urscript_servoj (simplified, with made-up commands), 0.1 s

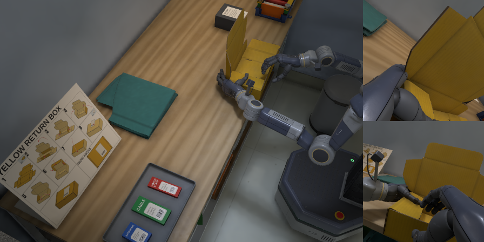R joints 34 -8 -61 116 -3 -37 20, 462 33 890, 45 51 -73, 84 4 54, 46, tips 15 16 124, 21 77 125, 4 77 125, -12 78 122, -27 80 109. L joints 38 26 -47 74 89 -38 13, 609 69 870, 16 -97 -18, -98 -17 4, 96, tips 19 7 123, 21 -105 124, 4 -106 125, -12 -107 121, -28 -104 102. Torso joints 521. Base. Camera 312 1185 2008, 27 -54 -79, -90 -44 -1
right: servoj([0.6016, -0.1460, -1.0615, 2.0215, -0.0538, -0.6379, 0.3551])
right: rq_move(132)
right: set_thumb([0.015, 0.016, 0.124])
right: set_index([0.021, 0.077, 0.125])
right: set_middle([0.004, 0.077, 0.125])
right: set_ring([-0.012, 0.078, 0.122])
right: set_little([-0.027, 0.080, 0.109])
left: servoj([0.6576, 0.4558, -0.8223, 1.2950, 1.5572, -0.6560, 0.2274])
left: rq_move(0)
left: set_thumb([0.019, 0.007, 0.123])
left: set_index([0.021, -0.105, 0.124])
left: set_middle([0.004, -0.106, 0.125])
left: set_ring([-0.012, -0.107, 0.121])
left: set_little([-0.028, -0.104, 0.102])
set_torso([0.521])
set_base([0.000, 0.000, 0.0000])

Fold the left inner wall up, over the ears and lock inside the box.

right: servoj([0.6195, -0.0454, -1.1520, 1.9458, -0.1073, -0.6006, 0.5222])
right: rq_move(133)
right: set_index([0.021, 0.077, 0.126])
left: servoj([0.6457, 0.4439, -0.8123, 1.2775, 1.5918, -0.6469, 0.1691])
left: set_thumb([0.012, 0.007, 0.123])
set_base([0.000, 0.000, -0.0001])
